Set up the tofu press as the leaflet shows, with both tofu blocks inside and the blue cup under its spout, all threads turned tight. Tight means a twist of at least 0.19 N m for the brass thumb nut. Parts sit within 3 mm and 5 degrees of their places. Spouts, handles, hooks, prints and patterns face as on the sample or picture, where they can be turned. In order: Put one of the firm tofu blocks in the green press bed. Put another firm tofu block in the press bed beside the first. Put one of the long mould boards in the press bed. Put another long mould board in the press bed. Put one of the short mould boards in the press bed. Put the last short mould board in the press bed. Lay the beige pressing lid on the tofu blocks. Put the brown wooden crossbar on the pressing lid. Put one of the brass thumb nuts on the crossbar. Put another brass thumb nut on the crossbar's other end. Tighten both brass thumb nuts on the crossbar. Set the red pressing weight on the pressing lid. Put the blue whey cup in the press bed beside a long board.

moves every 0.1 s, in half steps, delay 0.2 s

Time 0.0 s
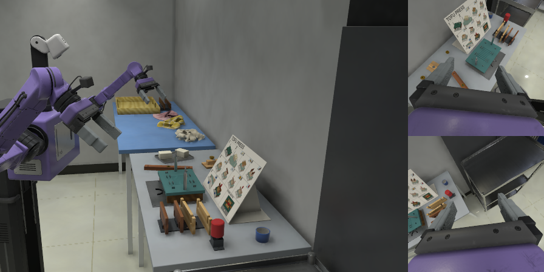C516 R443573481574567493487504401094e347598490 L446588712558563448427512433094e352606759

hold
L501510506500496500500
L500524518499490503500
L502548535498482505500
L503568550499474507500
L505590567498464510500
L504608579499458512469
L504620588497452513500
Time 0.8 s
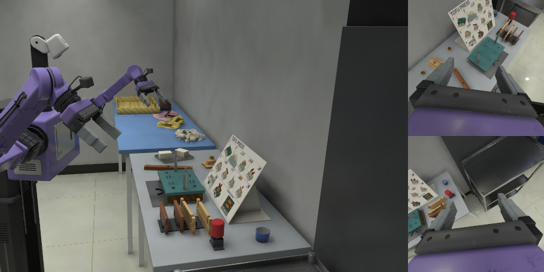C516 R443573481574567493487504401094e347598490 L446593717561564453432510427094e349611758

L504626592497450513500
L503626595498450514500
L502626593500450513500
L502628593500450513500
L500628594500450513500
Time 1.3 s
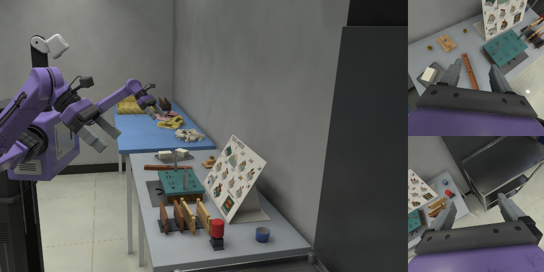C516 R443573482574567493487504401094e347598490 L447616733567568471457504410063e340623756

L500628594498448514500
L500628594498448514500
L500628594497448513500
L498628593499450512500
L498620589499452512500
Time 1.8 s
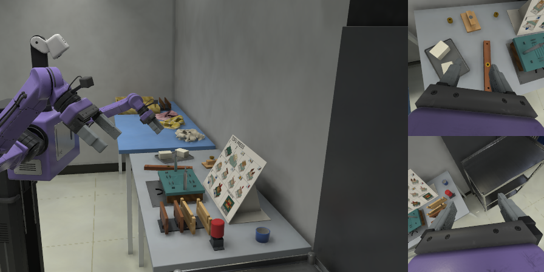C516 R443573482574567493487504401094e347598490 L447641751567574493489500401063e332630753

L497612582499456512500
L497594571498462510500
L499576556500468509500
L499552538501478506500
hold
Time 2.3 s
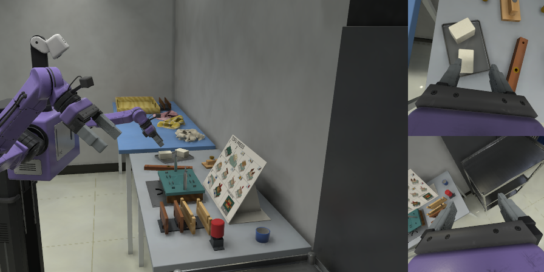C516 R443573482574567493487504401094e347598490 L447664768560579512521499402063e331632752

L498512510
hold
hold
L500502500
L508514503
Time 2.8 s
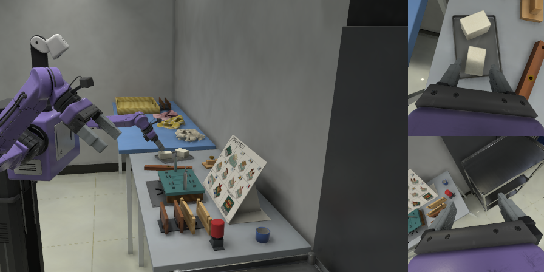C516 R443573481574567493487504401094e347598490 L447670773556581518530500405063e333632752

L516526505
L524538508
L528542511499500498497
L529542508
L524536508
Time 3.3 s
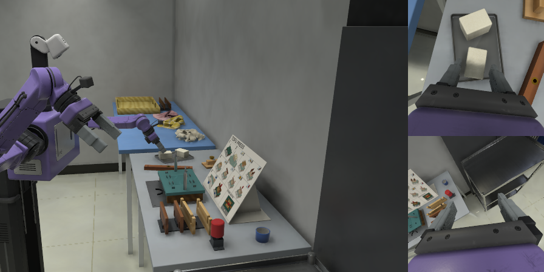C516 R443573481574567493487504401094e347598490 L449674774556581518530500405063e335631752

L516524505500500500497
hold
L503504501500500500497
hold
L500500500500500500497
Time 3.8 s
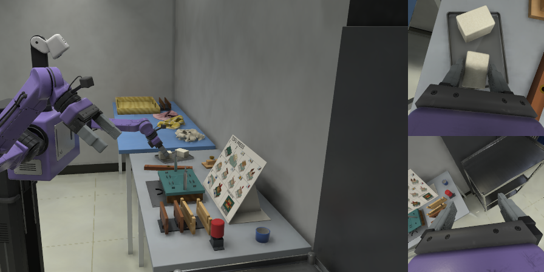C516 R443573482574567493487504401094e347598490 L453680775556581517530500405054e339631753

hold
L500500500500500500497
hold
L500500500500500500497
hold
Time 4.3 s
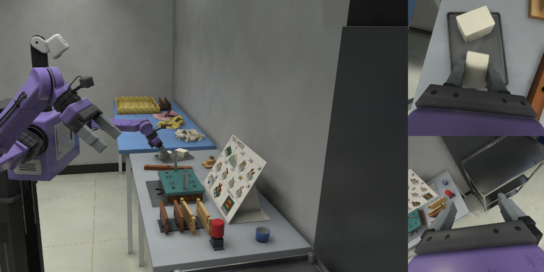C516 R443573482574567493487504401094e347598490 L453680775556581517530500405048e339631753

hold
L500500500500500500497
hold
hold
L500500500500500500497
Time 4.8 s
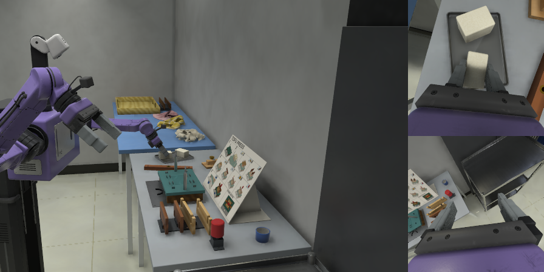C516 R443573481574567493487504401094e347598490 L453680775556581518530500405043e339631753

hold
hold
L500500500500500500497
hold
hold
L500484500
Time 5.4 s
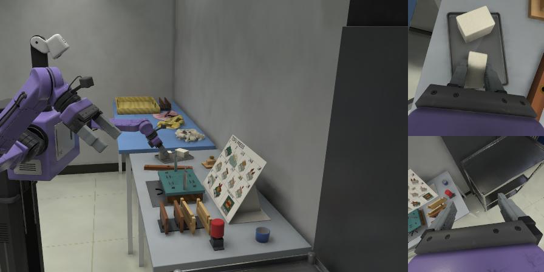C516 R443573481574567493487504401094e347598490 L453680775556581518530500405039e339631753

L501464497
L505432479
L512410456
L518406424500502500500
L525412398
L528422378
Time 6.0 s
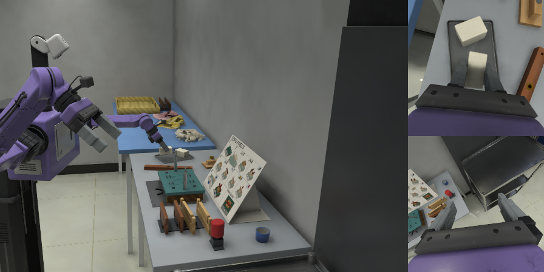C516 R443573482574567493487504401094e347598490 L454670772556581517530500405039e339629754

L531430370500502500500
L532432368
L531434366
L531434366500502500500
L531438366
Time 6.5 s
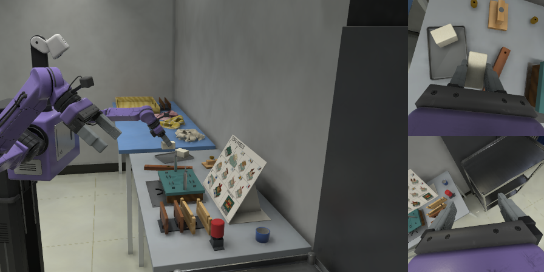C516 R443573482574567493487504401094e347598490 L460655748556581517529500404039e346620757

L531440366500504500500
L530440364
L532444363
L531446361
L534450358
